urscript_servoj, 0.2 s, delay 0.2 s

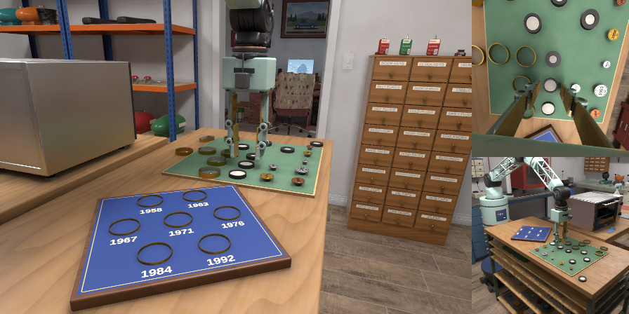R joints 2 64 61 0 55 0, 1042 -40 917, 0 0 -100, -4 -100 0, 57. Torso joints 219. Base. Camera 291 -255 1155, 90 29 -31, 32 -95 2
servoj([0.0396, 1.1169, 1.0718, -0.0001, 0.9535, 0.0029])
rq_move(173)
set_torso([0.219])
set_base([0.000, 0.000, 0.0000])

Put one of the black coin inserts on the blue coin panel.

servoj([0.0396, 1.1346, 1.0727, -0.0002, 0.9339, 0.0030])
